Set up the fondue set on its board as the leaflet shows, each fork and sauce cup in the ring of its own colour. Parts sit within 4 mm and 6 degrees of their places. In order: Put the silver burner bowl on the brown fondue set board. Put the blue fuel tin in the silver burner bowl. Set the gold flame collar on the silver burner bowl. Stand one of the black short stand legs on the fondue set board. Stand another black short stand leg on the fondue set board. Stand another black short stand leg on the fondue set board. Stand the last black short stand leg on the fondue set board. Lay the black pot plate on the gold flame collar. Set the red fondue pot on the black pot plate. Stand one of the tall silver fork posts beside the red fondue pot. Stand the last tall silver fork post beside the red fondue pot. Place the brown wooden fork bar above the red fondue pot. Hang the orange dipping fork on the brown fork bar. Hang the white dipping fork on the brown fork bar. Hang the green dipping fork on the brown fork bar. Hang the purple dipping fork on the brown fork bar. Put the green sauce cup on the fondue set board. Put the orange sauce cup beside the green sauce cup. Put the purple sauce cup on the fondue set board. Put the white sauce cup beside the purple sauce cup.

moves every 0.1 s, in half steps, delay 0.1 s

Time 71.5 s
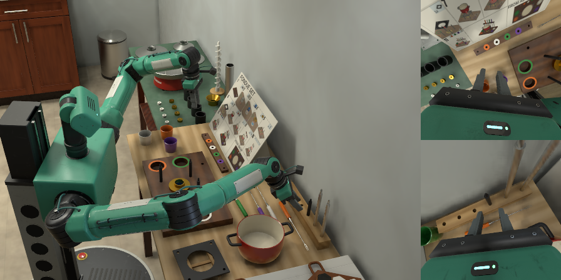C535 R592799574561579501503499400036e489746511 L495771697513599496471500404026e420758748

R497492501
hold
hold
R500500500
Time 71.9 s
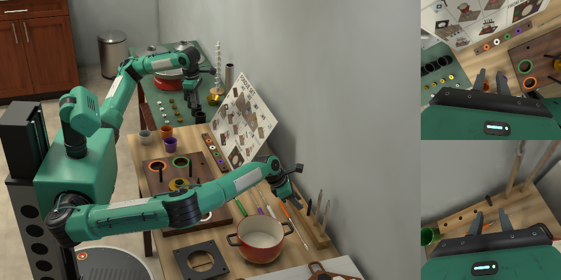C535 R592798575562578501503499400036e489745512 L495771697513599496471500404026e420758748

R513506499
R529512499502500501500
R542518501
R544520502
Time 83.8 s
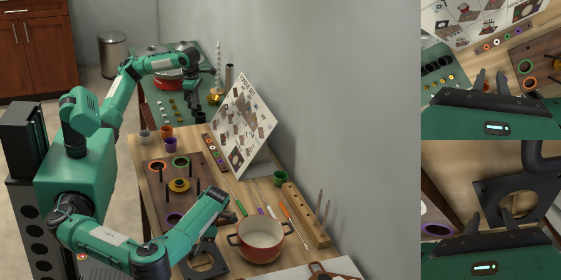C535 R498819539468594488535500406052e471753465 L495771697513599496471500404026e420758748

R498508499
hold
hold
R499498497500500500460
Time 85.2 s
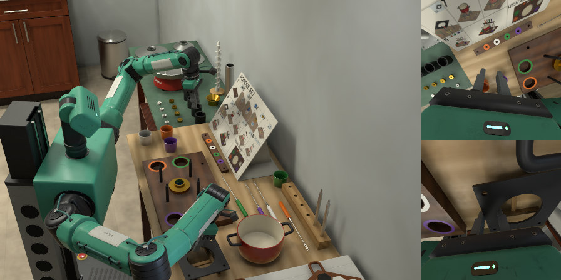C535 R498814539468594488535500406028e470751465 L495771697513599496471500404026e420758748

R494392520498502499500e493450522
R491396532e500452531
R488400545e505450541
R483412560500502500500e510450551
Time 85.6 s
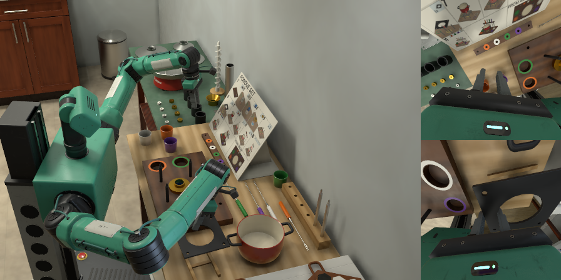C535 R497791544468594489534500406028e468740470 L495771697513599496471500404026e420758748

R479426574e516454562
R476446587500502500500e521460572
R475464596500502500500e524468579
R474482602500502500500e526474583
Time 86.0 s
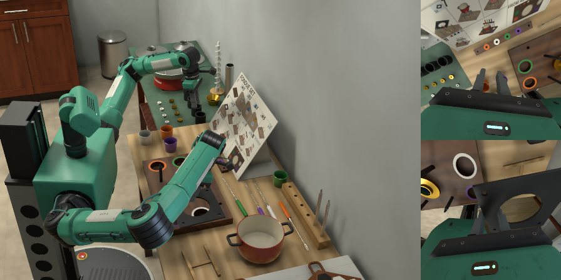C535 R493775560468594489533500405028e471730482 L494771697513599496471500404026e420758748

R473496603500502500500e527480585
R471508602500504500500e526488587
R471514602e525494589
R474518602500502500500e522496592
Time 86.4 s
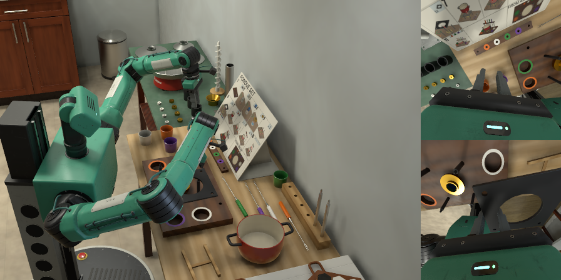C535 R487774583467594490531500405028e476725501 L495771697513599496471500404026e420758748

R474518602e519498594
R473518603500502500500e514502598
R474520602e511506599
R474528597500502500500e509512595
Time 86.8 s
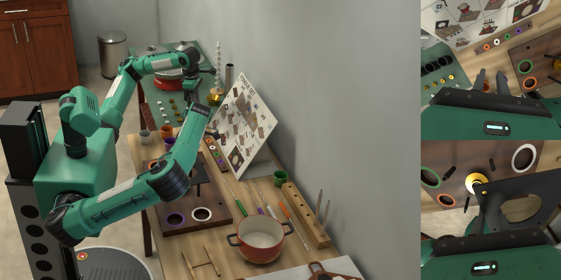C535 R482778606467594490530500404028e480724521 L495771697513599496471500404026e420758748

R477538589e507518590
R484548563501502498500e509522565
R490550534e510524537
R496538510500502500500e510520518
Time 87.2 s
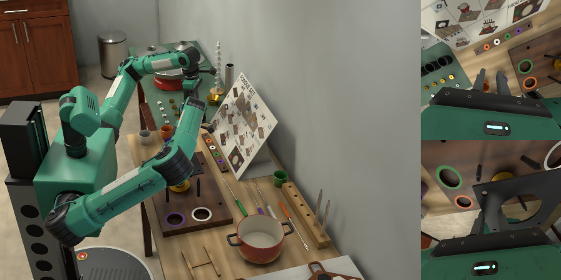C535 R477786625467594490529500404028e481727539 L495771697513599496471500404026e420758748

R500522500
hold
hold
hold
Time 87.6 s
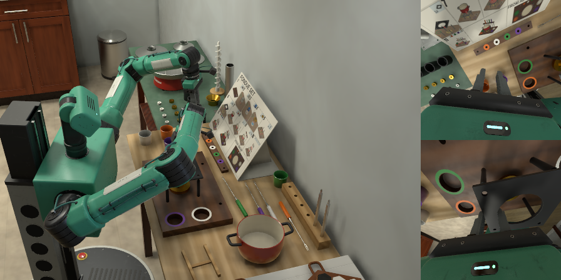C535 R477792627466594491528501404028e483730541 L495771697513599496471500404026e420758748

R498498496498500499500
hold
hold
R498496499
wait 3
R498500499
R500504500498500499500
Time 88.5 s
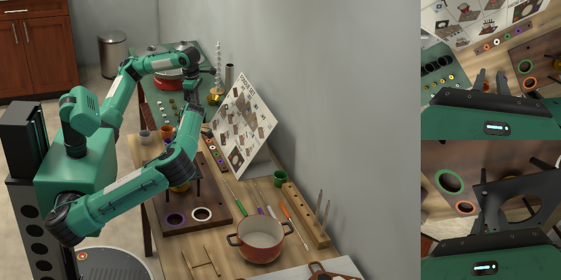C535 R477792627467594490528500404028e482730541 L495771697513599496471500404026e420758748

R500506500497500498500
R499508502
R497508501
R498508499
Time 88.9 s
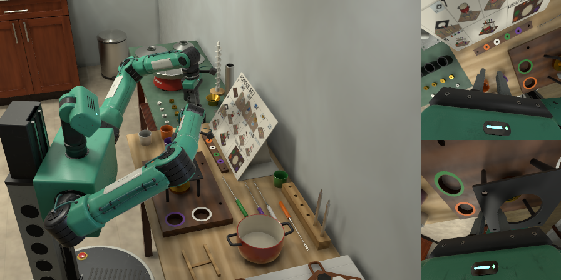C535 R477794628468594489528499404028e483731542 L495771697513599496471500404026e420758748

R499508497
R498508499
R498508499
R498508496
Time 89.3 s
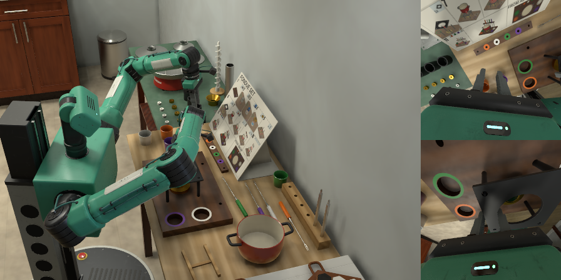C535 R477797628467594489528499404028e483732542 L495771697513599496471500404026e420758748

R498508496
hold
hold
R498498499
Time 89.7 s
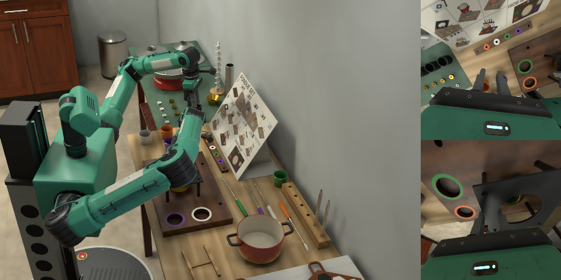C535 R477798628467594490528499404028e484733542 L494771697513599496471500404026e420758748

hold
hold
hold
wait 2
R498498496500500500517
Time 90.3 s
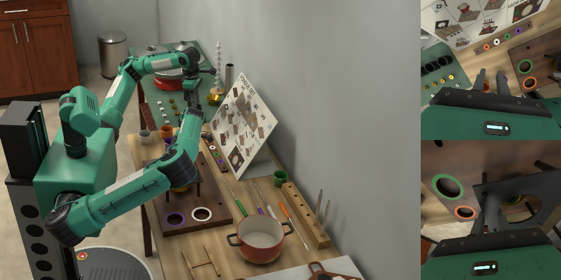C535 R477798628468594489528499404028e484733542 L495771697513599496471500404026e420758748

hold
hold
hold
R498490499
R498474499
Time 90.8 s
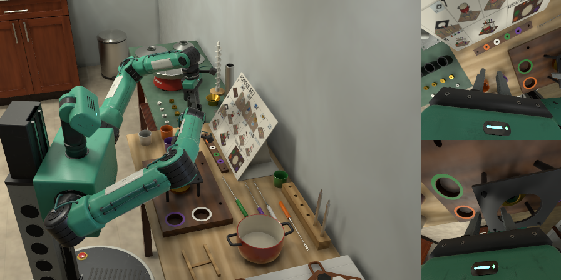C535 R477798628467594489528499404045e484733542 L495771697513599496471500404026e420758748

R506456490498510496490
R523438474494528491500
R544442457490542489500e477456462
R562470440490548486500e481464451
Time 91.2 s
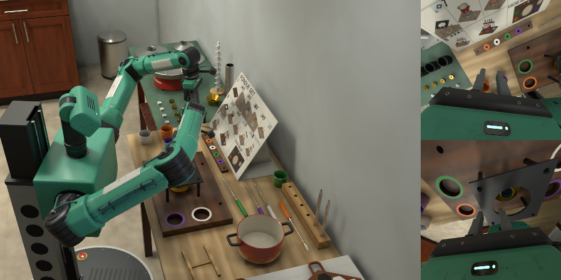C535 R480789625469595490518496402035e481728539 L495771697513599496471500404026e420758748

R574492428490550486500e489478443
R576502425490548489500e492486445
R577504423490548489500e491490450
R577506423491548487500e491492454
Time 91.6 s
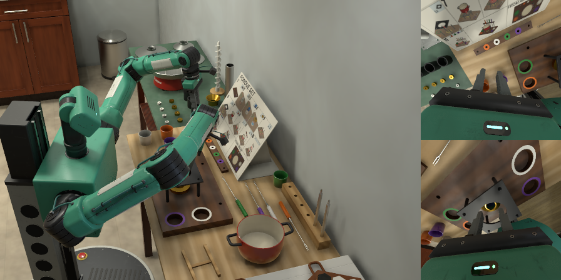C535 R495786611475597494481488403035e478722527 L495771697513599496471500404026e420758748

R576506425490548486500e492492460
R576504425490548486500e494494465
R577504423491548487500e493496470
R577504423491548487500
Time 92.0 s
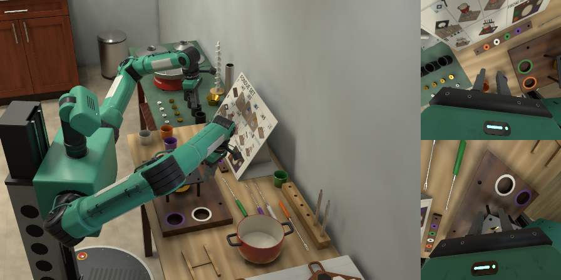C535 R512787594482598495446485417035e476720517 L494771697514599496471500404026e420758748

R576504425491548487500
R576504425495548490500
R576506425499548490500e502508478
R576506425499548490500
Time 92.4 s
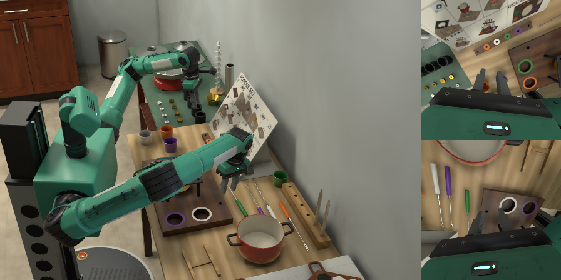C535 R529789578488599495418487444035e475720511 L494771697513599496471500404026e420758748

R575504426499548490500e510524476
R576504425499550490500e518534471
R576504425499548490500e517534477
R578504424499548487500e520540479
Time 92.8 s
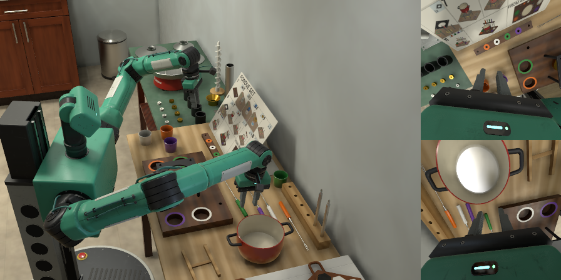C535 R546790562493600499403493477035e477724505 L495771697513599496471500404026e420758748

R577504426499550487500e520540487
R576504425499550490500e521536497
R566504433499542490500e522538499
R552504448500532493500e519536500
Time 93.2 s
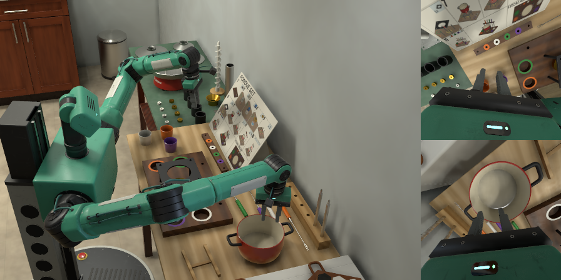C535 R564791545501600499401501515035e481732502 L495771697513599496471500404026e420758748

R535502463499524494500e516526505
R518500478499514497500e509514508
R506498490499506497500
hold
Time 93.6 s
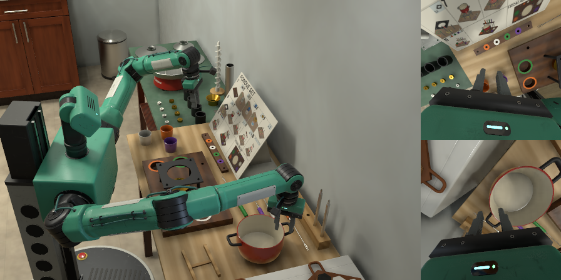C535 R572792537504600498406504534035e484737502 L495771697513599496471500404026e420758748

hold
hold
R499508494
R500522493501502498500
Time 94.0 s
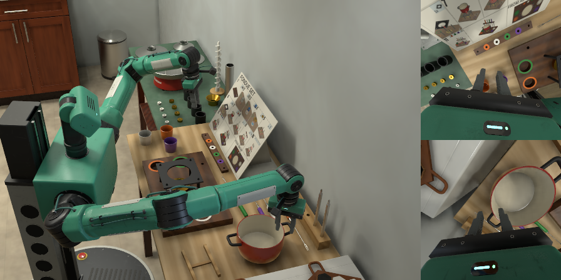C535 R573792536505600498406505534035e483737502 L495771697513599496471500404026e420758748

R498542492
R497554493
R499548494
R499536497
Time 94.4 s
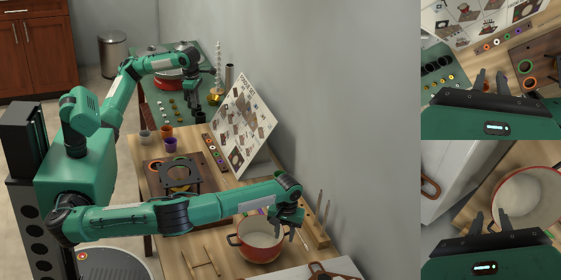C535 R573802535505600498406505535035e484740499 L495771697513599496471500404026e420758748

R498522499
R497512498
hold
hold
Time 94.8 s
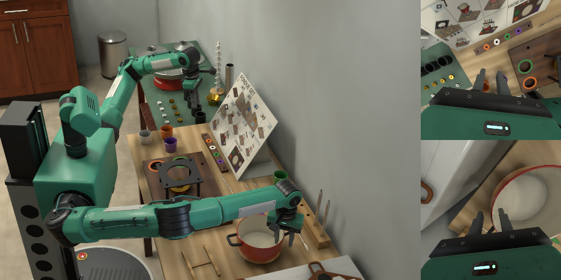C535 R573806535505600498407506535035e485742498 L495771697513599496471500404026e420758748

R497498501500500500464
hold
R498498499
hold
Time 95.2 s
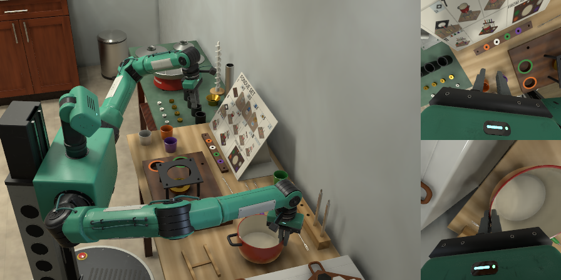C535 R573806535505600498406506535003e485742498 L494771697513599496471500404026e420758748

hold
hold
R497482498
R496464500502496501500
R489434507502488501500
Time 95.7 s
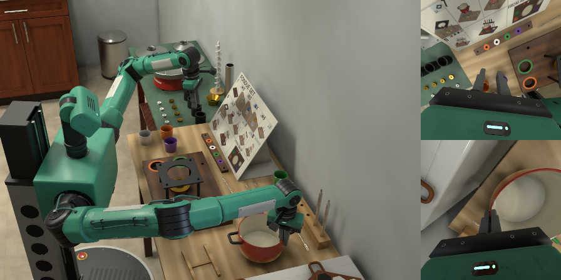C535 R573805535506600498406506535003e485742498 L495771697513599496471500404026e420758748

R479412518502480501500
R466406535502472501500e484460514
R453416548501466503500e482458514
R443434561501464503500e482464510
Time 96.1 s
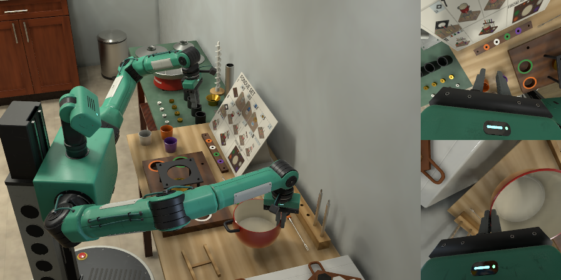C535 R568788540506600499402507518003e481735499 L495771697513599496471500404026e419758748

R436448568501464503500e482468510
R432462571501466503500
R430470574501468503500
R429476576501468503500
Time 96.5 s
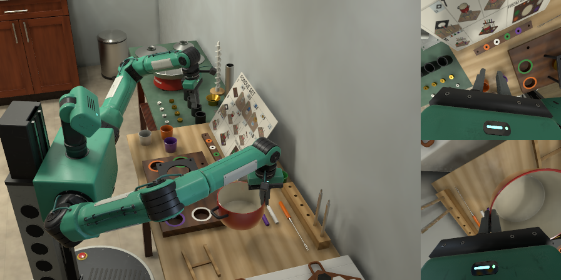C535 R554778556506600500401507491003e477726500 L495771697513599496471500404026e420758748

R428480577501468503500
R426482576501468503500
R426482576501468503500e495480527
R428482577499468502500
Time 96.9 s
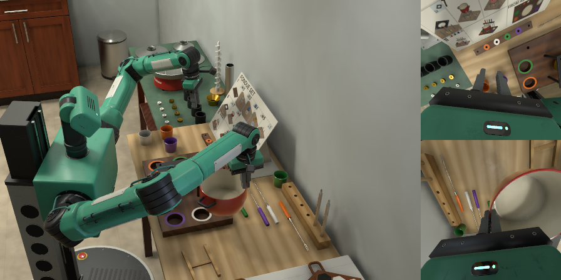C535 R539775573507600502406507467003e474722502 L495771697513599496471500404026e420758748

R429482576499468502500
R429484576499468502500
R430484574501470503500
R427482575501468503500e499486547
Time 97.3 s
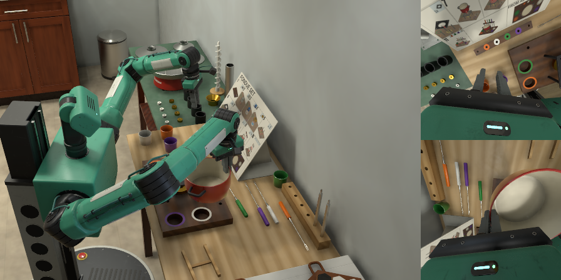C535 R524772591507600503417507445003e473718508 L495771697513599496471500404026e420758748

R426482576498468503500
R428482577497468501500
R428484577499468502500
R428482573499468502500
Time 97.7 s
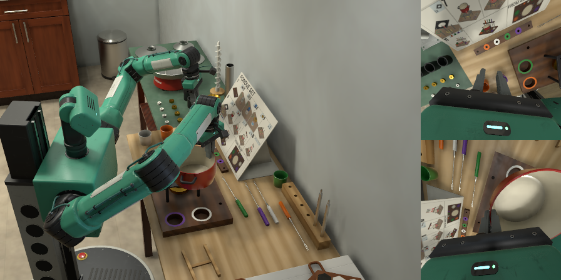C535 R509769608506600505432507427003e472715518 L494771697513599496471500404026e420758748

R428484573499468502500e497492562
R430494574499466502500e496496566
R435506570499466502500
R453524548499472502500
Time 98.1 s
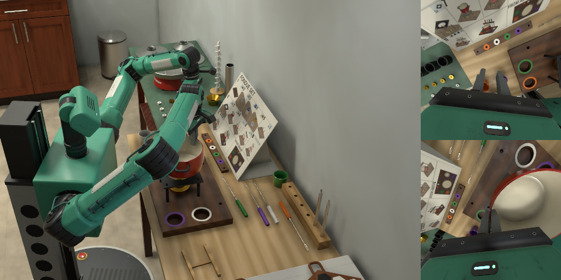C535 R494768625505600506453507412003e471713530 L494771697513599496471500404026e420758748

R473534523499480502500
R490530505
R495516497497498501500
hold
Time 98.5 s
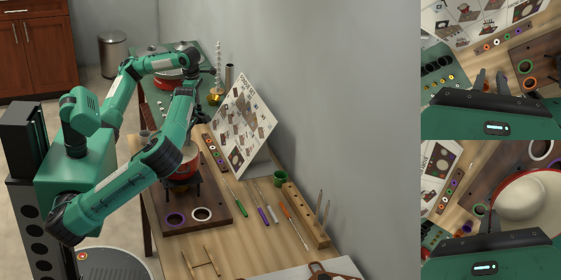C535 R490775631504600507464508407003e473716535 L495771697513599496471500404026e420758748

R497496498496500502500
hold
hold
R498496496496500500500
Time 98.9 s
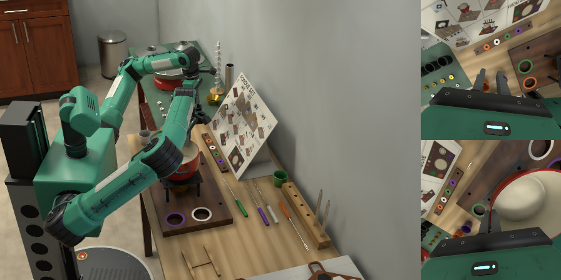C535 R489776631503600506464507407003e474717535 L495771697513599496471500404026e420758748

hold
hold
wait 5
R496496495
hold
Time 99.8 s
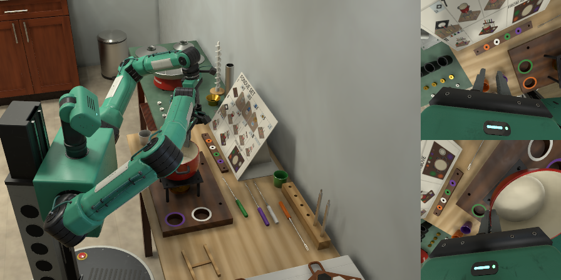C535 R489776631504600505464506407003e473716536 L495771697513599496471500404026e420758748

hold
hold
R498496499496498502500
R497500501496496502500
R497504501498494503500
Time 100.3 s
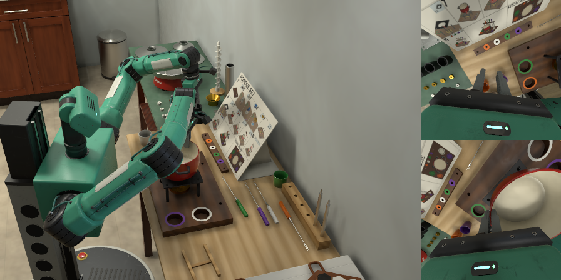C535 R489776631503600505465505406003e474717536 L495771697513599496471500404026e420758748

R496506500
R496506500497496501500
R497506501
R498506499497498501500
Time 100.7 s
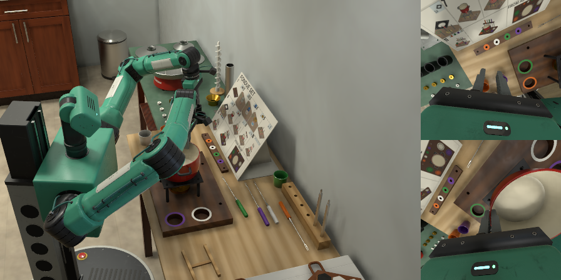C535 R489778631502600505469505405003e475718537 L495771697513599496471500404026e420758748

R498506496
R498506496
hold
hold
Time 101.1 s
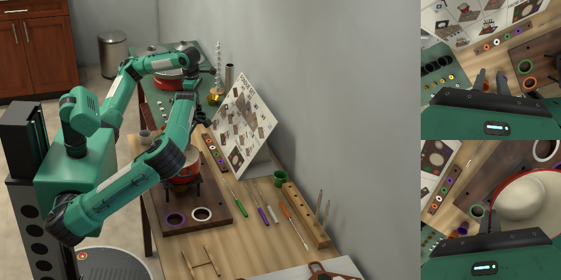C535 R489780631502600504469505405003e476719537 L495771697513599496471500404026e420758748

hold
R497500498500500500527
hold
hold
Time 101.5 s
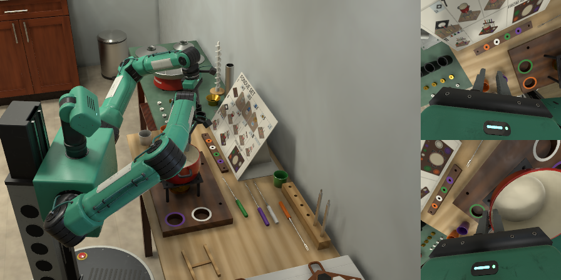C535 R489781631502600505469505405022e476719537 L494771697513599496471500404026e420758748

R499500497
R499498497
R498488499e495492504
R497472498
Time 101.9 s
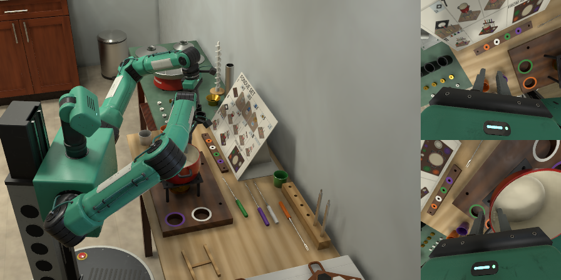C535 R489780631502600504469505405030e476719537 L495771697513599496471500404026e420758748

R497450498
R498432499
R498426499
R497430498
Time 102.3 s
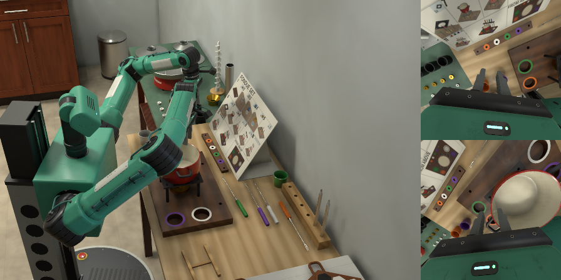C535 R489769631502600505469505405030e473716537 L495771697513599496471500404026e420758748

R497448498e483484508
R498468499
R499484497
hold
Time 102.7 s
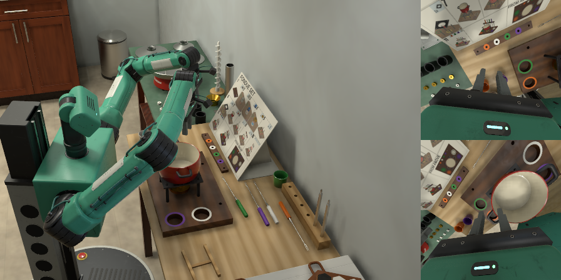C535 R489759631502600504469505405030e470712538 L494771697513599496471500404026e420758748

hold
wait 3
B502500500
B504500500
B505500500
